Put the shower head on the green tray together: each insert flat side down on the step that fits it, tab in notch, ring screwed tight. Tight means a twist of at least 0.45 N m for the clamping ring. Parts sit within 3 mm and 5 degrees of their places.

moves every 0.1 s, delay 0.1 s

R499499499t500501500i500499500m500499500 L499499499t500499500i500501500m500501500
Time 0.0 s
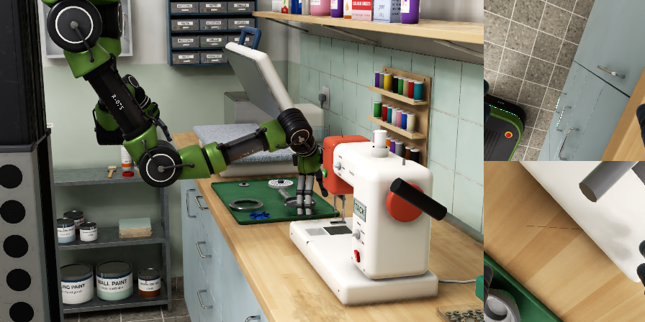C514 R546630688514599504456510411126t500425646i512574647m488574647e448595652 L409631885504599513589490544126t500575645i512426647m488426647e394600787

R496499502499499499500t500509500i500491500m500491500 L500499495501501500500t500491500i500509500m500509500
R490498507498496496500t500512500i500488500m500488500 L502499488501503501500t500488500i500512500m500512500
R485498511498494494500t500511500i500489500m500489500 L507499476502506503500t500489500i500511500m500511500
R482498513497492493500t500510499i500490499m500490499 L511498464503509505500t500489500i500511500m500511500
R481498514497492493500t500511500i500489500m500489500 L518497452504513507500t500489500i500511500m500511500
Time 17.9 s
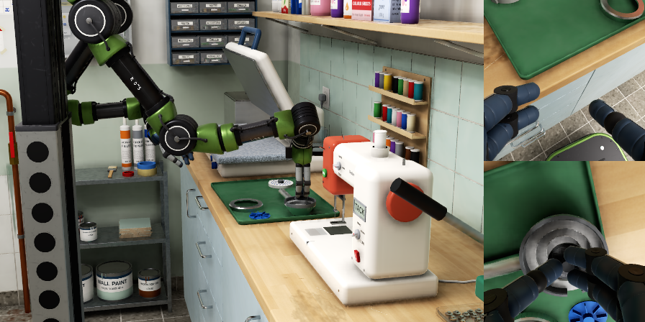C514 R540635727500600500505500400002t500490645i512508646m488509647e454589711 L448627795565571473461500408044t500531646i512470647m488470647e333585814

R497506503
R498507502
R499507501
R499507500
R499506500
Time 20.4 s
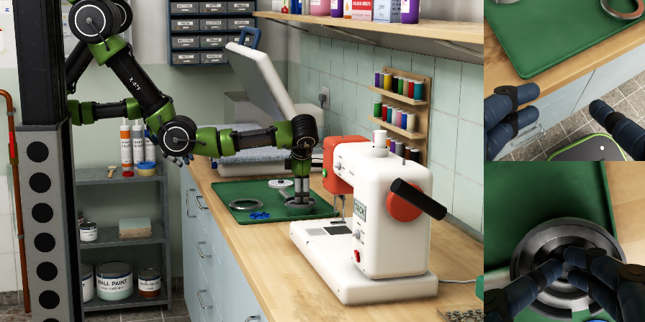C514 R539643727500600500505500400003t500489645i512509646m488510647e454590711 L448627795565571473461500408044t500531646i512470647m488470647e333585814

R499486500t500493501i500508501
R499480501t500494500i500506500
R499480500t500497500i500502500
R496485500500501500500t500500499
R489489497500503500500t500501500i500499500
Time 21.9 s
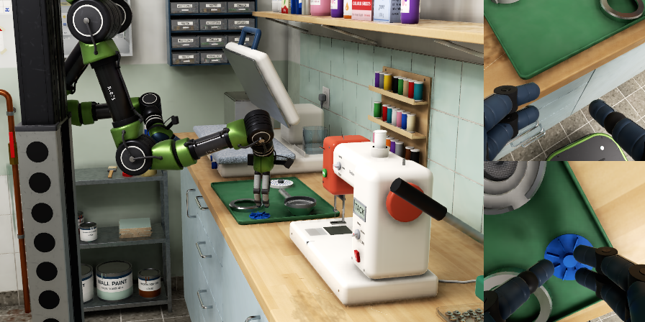C514 R511639719500600500478500402017t500482646i512517647m488517647e423603710 L448627795565571473461500408044t500531646i512470647m488470647e333585814

hold
hold
hold
hold
R499501501
R499503502
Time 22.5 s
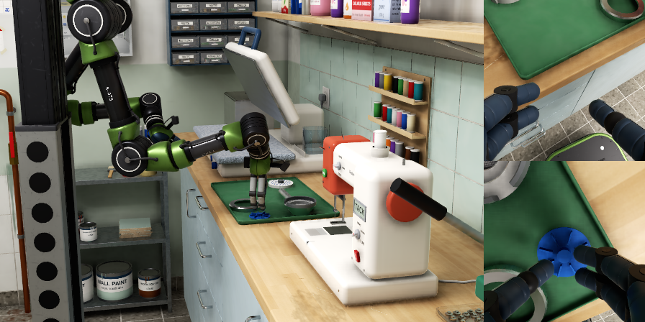C514 R510640718500600500478500403017t500482646i512517647m488517647e423603710 L448627795565571473461500408044t500531646i512470647m488470647e333585814

R499505503
R498506503500499499500
R498506503
R498506502
R499506501
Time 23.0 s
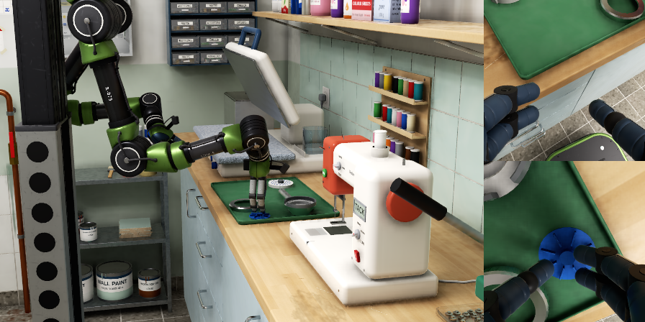C514 R510643719500600500478500402017t500482646i512517647m488517647e422604710 L448627795565571473461500408044t500531646i512470647m488470647e333585814

R499507501
R499507500
R499507500
R499506500
hold
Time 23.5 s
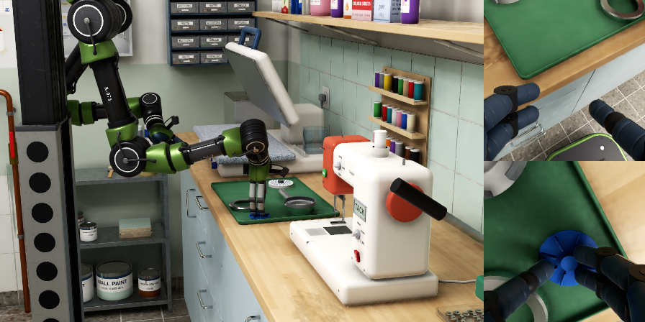C514 R510645720500600500479500402017t500482646i512516646m488516646e421604710 L448627795565571473461500408044t500531646i512470647m488470647e333585814

R499499500
hold
hold
hold
Ri500501500m500501500
